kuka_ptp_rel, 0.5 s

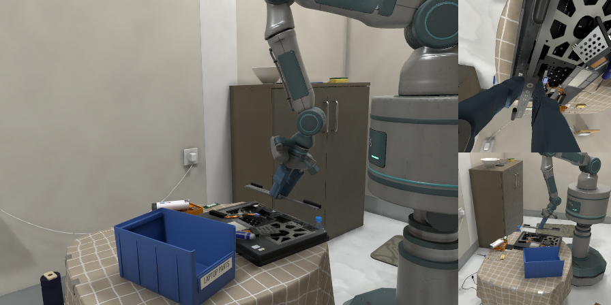R joints 6 66 134 9 -45 34, 429 -70 103, 40 -15 -90, 70 69 19, 20. Torso joints 118. Camera 421 968 420, 14 -97 -18, -99 -14 -3

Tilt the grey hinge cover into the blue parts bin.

PTP_REL {A1 -6.67, A2 -6.64, A3 1.47, A4 5.82, A5 5.85, A6 0.31}
GRIP(16.4)
